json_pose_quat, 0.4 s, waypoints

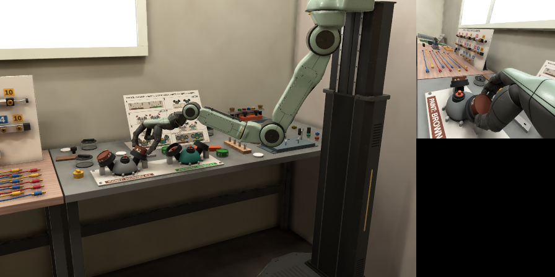R 677 -382 93, 49 -1 -87, 54 -78 31, 50, tips 19 21 148, 31 90 150, 8 90 150, -13 52 67. Base. Camera 1129 1110 568, -44 -86 -27, -89 46 0
{"arm": {"position": [0.677, -0.382, 0.093], "rotation": [0.087, 0.913, 0.320, 0.236], "gripper": 0.050, "thumb": [0.019, 0.021, 0.148], "index": [0.031, 0.090, 0.150], "middle": [0.008, 0.090, 0.150], "ring": [-0.013, 0.052, 0.067]}, "base": [0.000, 0.000, 0.000]}

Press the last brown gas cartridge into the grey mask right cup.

{"arm": {"position": [0.683, -0.383, 0.079], "rotation": [0.082, 0.912, 0.318, 0.247], "gripper": 0.035, "thumb": [0.021, 0.037, 0.146], "index": [0.031, 0.080, 0.148], "middle": [0.008, 0.082, 0.148]}}
